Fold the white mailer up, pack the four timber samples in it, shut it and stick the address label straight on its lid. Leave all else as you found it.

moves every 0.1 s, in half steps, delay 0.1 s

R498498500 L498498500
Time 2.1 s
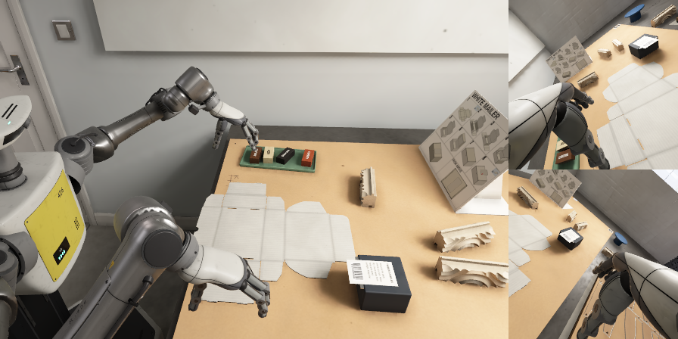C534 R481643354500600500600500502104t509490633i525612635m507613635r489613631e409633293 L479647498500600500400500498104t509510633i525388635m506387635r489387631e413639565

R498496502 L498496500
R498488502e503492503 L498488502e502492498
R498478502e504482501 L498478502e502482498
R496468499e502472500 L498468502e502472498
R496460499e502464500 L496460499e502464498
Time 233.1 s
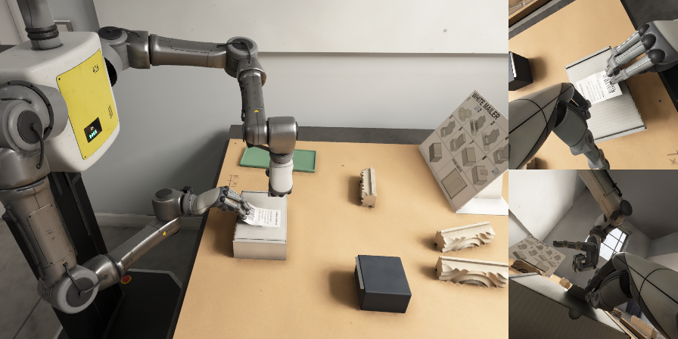C534 R486677455583555494554417486000t518545634i525556635m506558635r488552631e384675388 L507671473489575565487434574039t509510633i522454569m505456569r489459563e484589538

Rt495510496 L495510488
Rt495510497m500496499r501498498 L492520477
Rt495510497 L491526473
Rt495510496r500497498 L492528477
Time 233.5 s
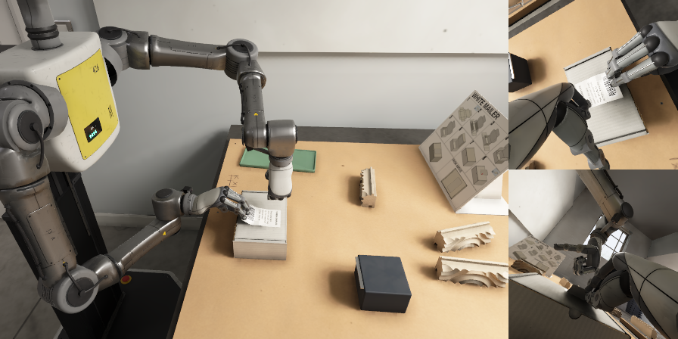C534 R486677455583555494554417486000t518545634i525556635m506558635r489552631e384675388 L506674470488575565487434574039t509510633i522454569m505456569r489459563e484592534

Rt495510496 L493530487
Rt495510496i498494498r500498499 L495528494
Rt495510496m500497498 L498524498
Rt495510496 L500520500
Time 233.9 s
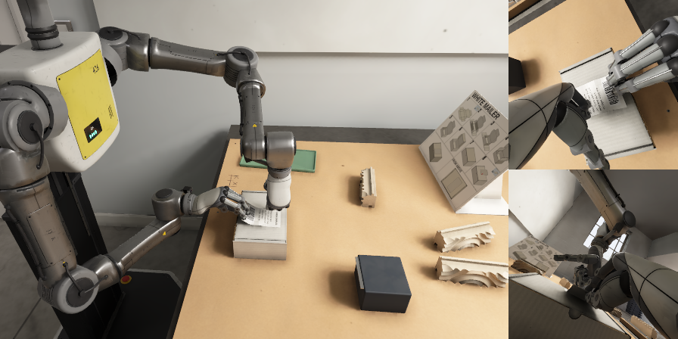C534 R486677455583556494554417486000t518544634i525556635m506558635r489551630e384675388 L505680467488575565487434574039t509510633i522454569m505456569r489459563e484596532

Rt495510496 L498516500
Rt495510496 L498512500
Rt495510497 L498512500
Rt495510497 L498512500
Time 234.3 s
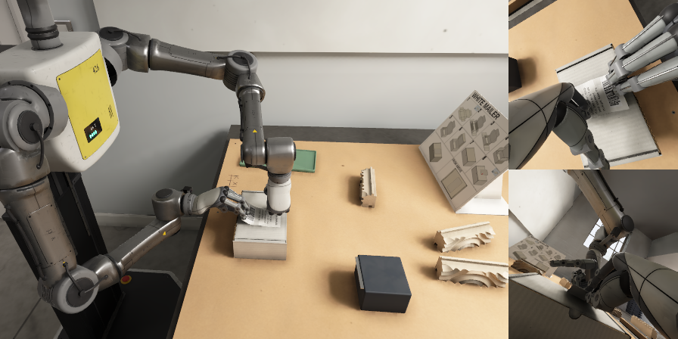C534 R486677455583556494554417486000t518544633i524556635m507558635r489551630e384675388 L505684467488575565487434574039t509510633i522454569m505456569r489459563e483598531

Rt495510496 L498512500
Rt495511496i499493497 L498512502
R498498500t495511496r500501501 Lm501500502
Rt495511496 Lm501499504
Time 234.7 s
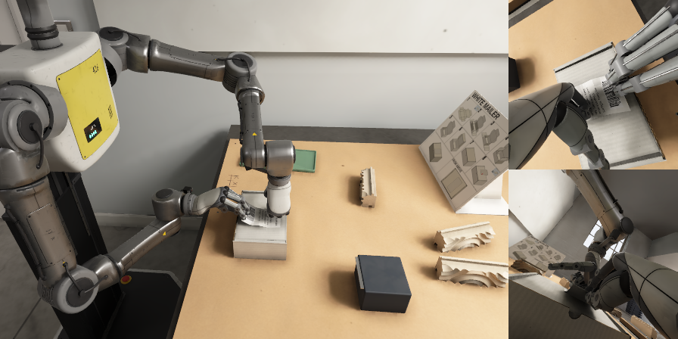C534 R486677455583555494554417486000t518544634i525556635m507558635r489550630e384675388 L506685467489576564487435575038t509510633i522454569m505457567r489459563e483599531

Rt495511496 Lm501498505
Rt495510496
Rt496508497i499495498m500497499
Rt499503499i500498499m500499499 Lm500497504
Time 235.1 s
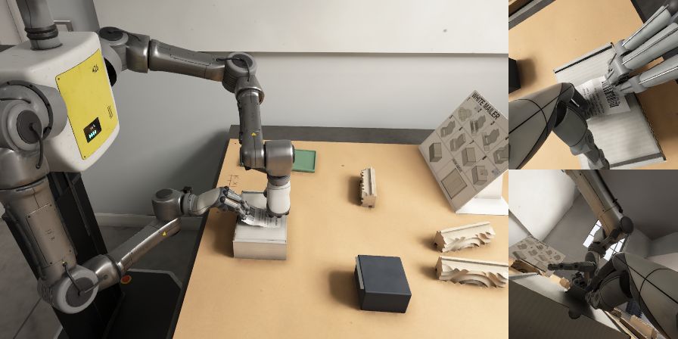C534 R486677455583555494554417486000t518544634i525556635m507558635r489551631e384675388 L505685467490576564487435575038t509510633i522454569m507458568r489459563e483599531

Rt500499500i500501500m500501500 Lm499496504
Rr500501500 Lm499496503
Rt500499500i500501500m500501500r500502500
Rt500499500i500501500m500501500r500502500 Lm499497504
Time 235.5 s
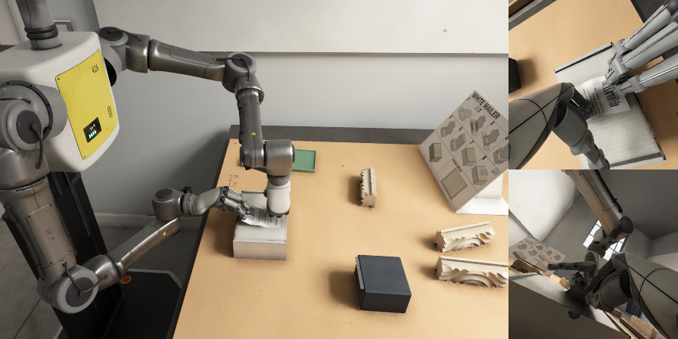C534 R486677455583555494554417486000t517543634i525557635m507559635r489552631e384675388 L506685467490577563487436575039t509510633i522454569m506456567r489459563e483599532

Rt499497500i500503500m500503500r500504500 Lm500499505
Rt499492500i500508500m500507500r500509500 Lm500500506
Rt498489500i500509500m500507500r500512500 Lm501500507
Rt498490500r500510500 Lm502499506
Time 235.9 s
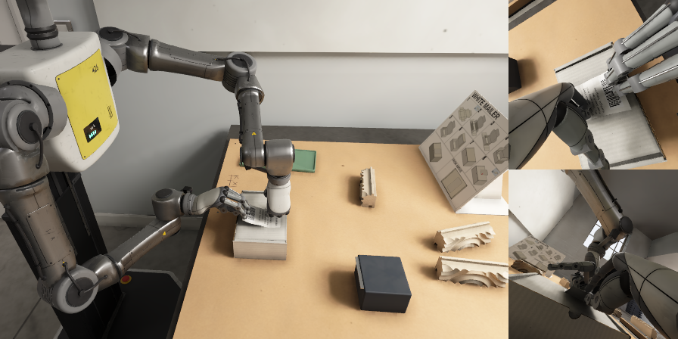C534 R486677455583556494554417486010t516538634i525563635m507564635r489559631e384675388 L506685467490577563486436575038t509510633i522454569m505458569r489459563e483599532

Rt499493500r500507501 Lm502497505
Lm501498502
hold
Rt500499500
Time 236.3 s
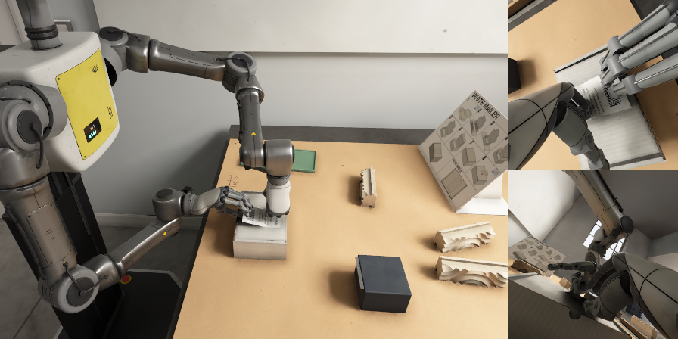C534 R486677455583555494554417485021t515530634i525567635m507567635r489568631e384675388 L505685467490577563487436576038t509510633i522454569m507459569r489459563e483599532

Rt500500501
R492500501t500501500
R490500501t500502500
R488500501t500502500
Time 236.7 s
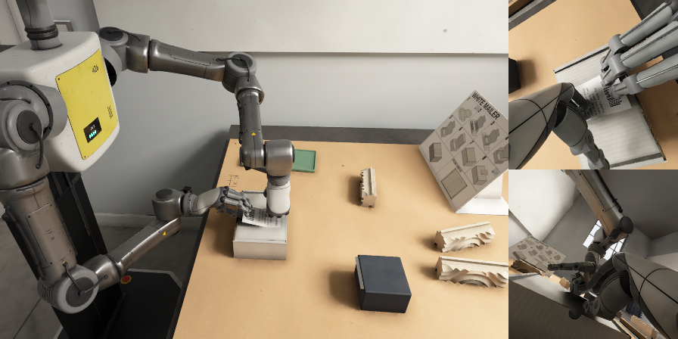C534 R486678455583555494554417485021t515530634i525567635m507567635r489568631e384675388 L505685467490577564487436575038t509510633i522454569m507459568r489459563e483599532

R486498501t500502500 Lm500499503
R482498502
R484500501t500502500e498500496
R488500501
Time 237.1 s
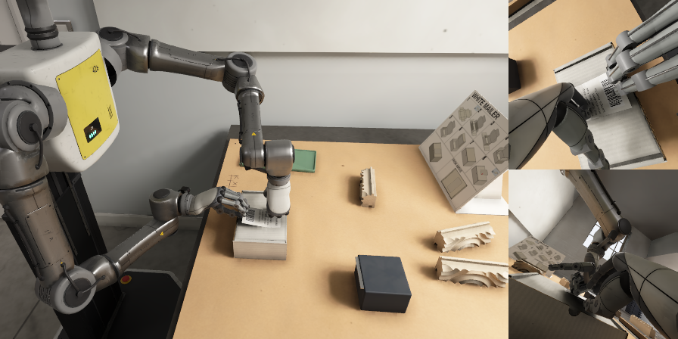C534 R483677456583555494554417485019t516533634i525567635m507567635r489568631e382675388 L505685467490576564487436575037t509510633i522454569m507459568r489459563e483599531

R488500501
R484498501 L498506504
R484496501
R490496501
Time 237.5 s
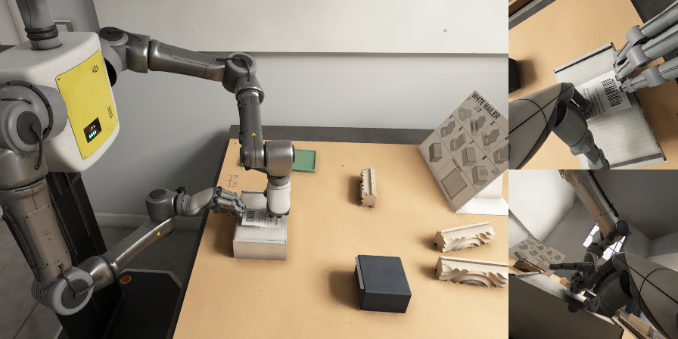C534 R480677456583556494554417486017t516534634i525567635m507567635r489568631e380675387 L505685467490576564487435575037t509510633i522454569m507459568r489459563e483599531

hold
R498500502 Lm500499502
hold
hold
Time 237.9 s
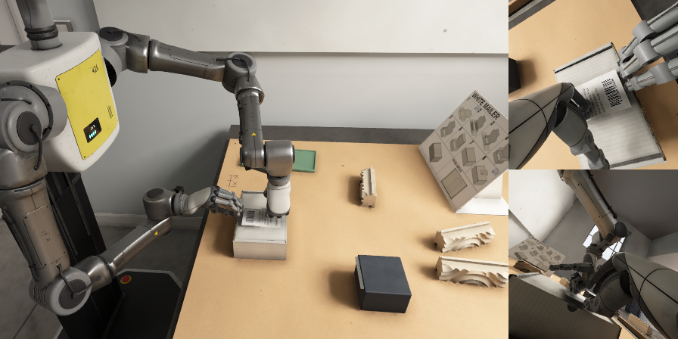C534 R480677456583556494554417486017t516534634i525567635m507567635r489568631e380675387 L505685467489576564487435575037t509510633i522454569m507459568r489459563e483599531

hold
hold
R500500502
hold
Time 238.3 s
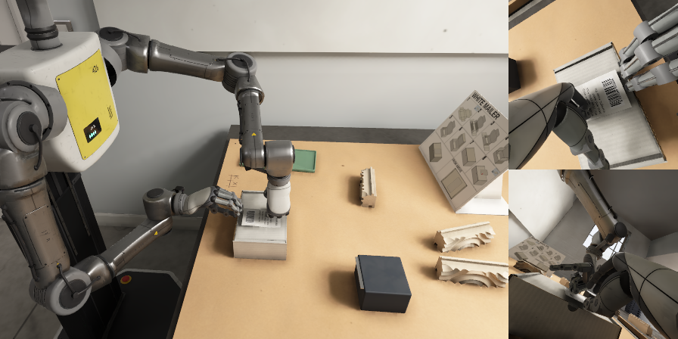C534 R480677456583556494554417485017t516534634i525567635m507567635r489568631e380675388 L505685467489576564487435575037t509510633i522454569m507459568r489459563e483599531

hold
hold
R478492502 L498492504
R458482500 L498480504
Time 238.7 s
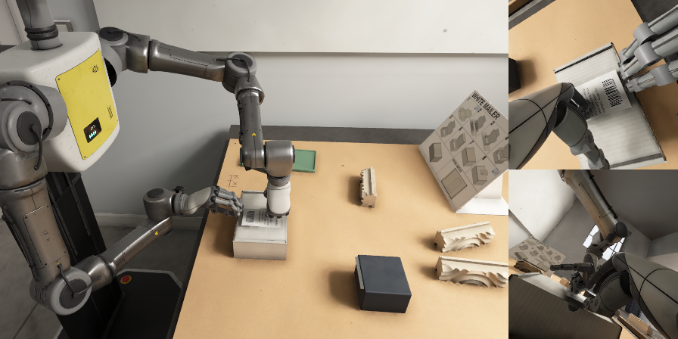C534 R478677456583556494554417485017t516534634i525567635m507567635r489568632e379675388 L506685467489576564487435575038t509510633i522454569m507459569r489459563e483599531

R451474486500498504500 L494470501m500499501
R457470466501494508500 L487468491
R476466432501488516500e476476418 L478480478e504486482
R495462404502482522500e488460389 L471496467
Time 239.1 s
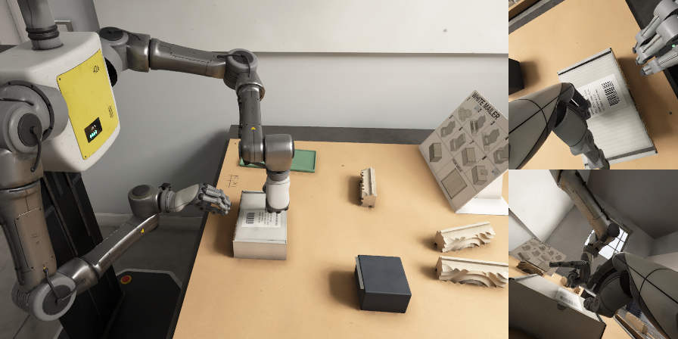C534 R470671449579561498560421488017t516534634i525567635m507567635r489568632e371673378 L503680465489576564487435575038t509510633i522454569m507458570r489459563e484596531

R506460391502480524500e495446376 L475510470
R506458391502482524500e501434373 L484518483
R505458397502482522500e506422373 L494520497
R504460407502484520500e509410379 L496520502
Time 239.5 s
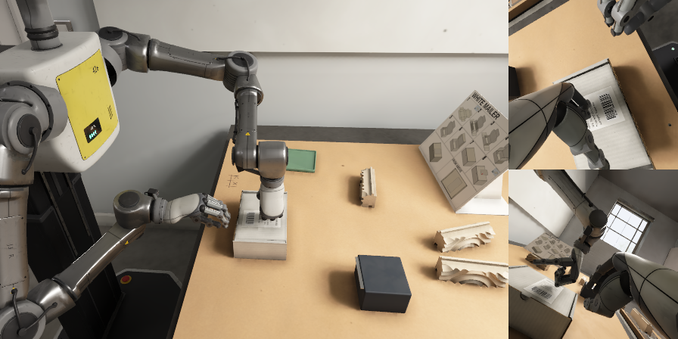C534 R471664427566574510575434496017t516534634i525567635m507567635r489568632e371659351 L500683461489575565487434574038t509510633i522454569m507458570r489459563e483598527

R503468425501488516500 L498518504
R503476444501490512500 L498516502
R499486470 L498510504
R499494492498500502500 L499506506m500499502
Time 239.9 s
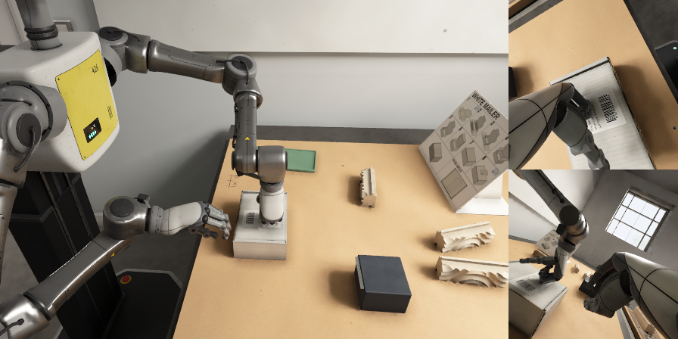C534 R471659414558580517581441502017t516534634i525567635m507567635r489568632e371644335 L500686460489576564487435575037t509510633i522454569m507459568r489459563e483599527

L499494506
L497480506
L495470507
L491468511
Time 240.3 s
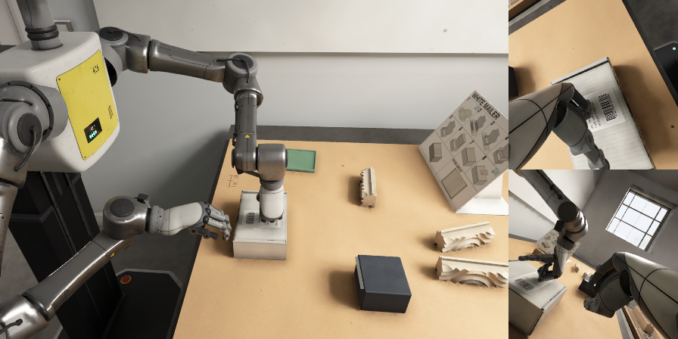C534 R472659415558580516581441502017t516534634i525567635m507567635r489568632e372644335 L500682461489576564487435575038t509510633i522454569m507458570r489459563e483597528

L480482522
L473496531
L478510528
L488518517
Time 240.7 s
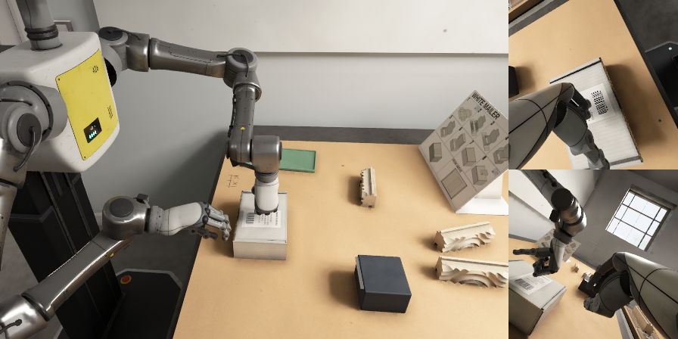C534 R471659415558580515581441501017t516534634i525567635m507567635r489568632e371644335 L496681466489576565487435574038t509510633i522454569m507458570r489459563e483597534

L495520507
L496520502
L498518502
L498516502
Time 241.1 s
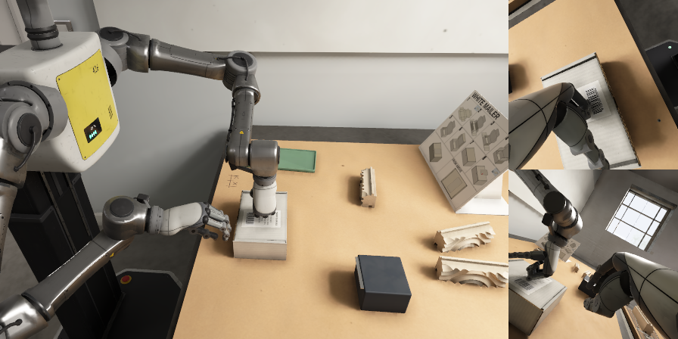C534 R471659414558580515581441501017t516534634i525567635m507567635r489568632e371644335 L495685467489575565487434574038t509510633i522454569m507458569r489459563e483599534

hold
hold
Lm500499502
hold
hold
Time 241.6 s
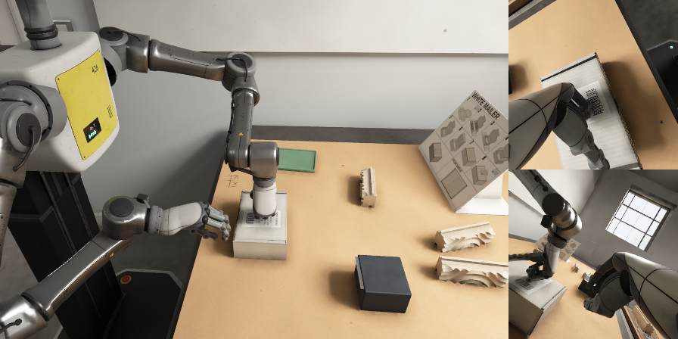C534 R471659414558580515581441501017t516534634i525567635m507567635r489568632e371644335 L495686466489576564487435575037t509510633i522454569m507459568r489459563e483600534

hold
hold
R498498504
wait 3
L497492506
L497480506m500499502
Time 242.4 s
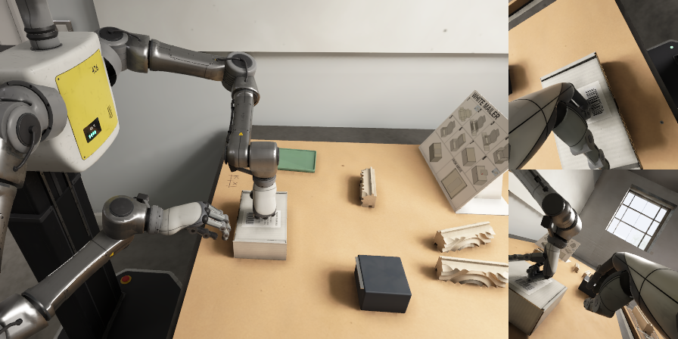C534 R471659415558580515581441501017t516534634i525567635m507567635r489568632e372645335 L495686466489576564487435575037t509510633i522454569m507459568r489459563e483600534

L496470502
L489470495
L476480484
L468494475
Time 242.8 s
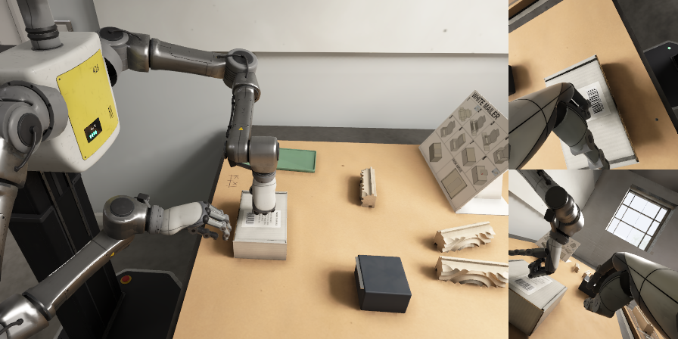C534 R471659415558580515581441501017t516534634i525567635m507567635r489568632e371645335 L494681466489576564487435574038t509510633i522454569m507458570r489459563e483597534

L474508480
L485518491
L494522499
L498522500
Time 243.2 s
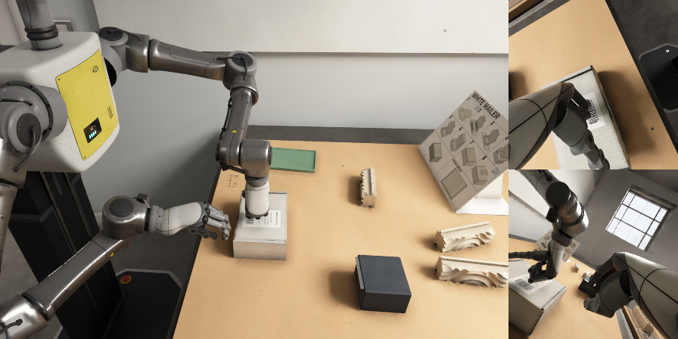C534 R471659415558580515581441501017t516534634i525567635m507567635r489568632e372645335 L490683462489575565487434574038t509510633i522454569m507458570r489459563e483600531

L498518502e499506492
L496514502
L496510502
L496506504
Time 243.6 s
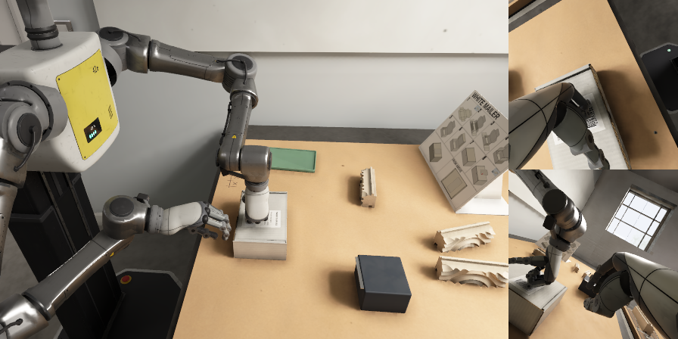C534 R471659415558580515581441501017t516534634i525567635m507567635r489568632e372645335 L490686462489576564487435575037t509510633i522454569m507459568r489459563e483600530

R500498502 L497494506
L497480506
L495470507
L491470507
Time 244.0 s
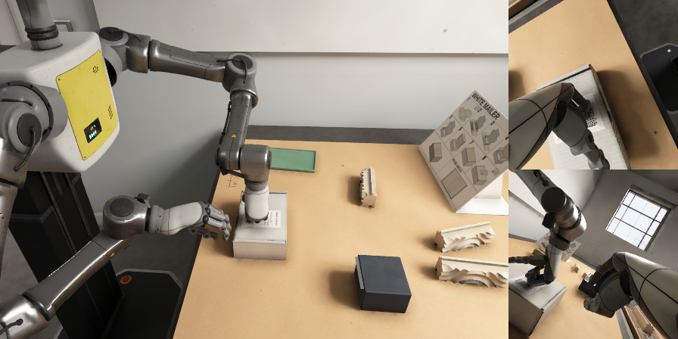C534 R472659415558580515581441501017t516534634i525567635m507567635r489568632e372645335 L490684462489576564487435574038t509510633i522454569m507458569r489459563e483598531

L479480514
L472494519
L476508518
L485518511
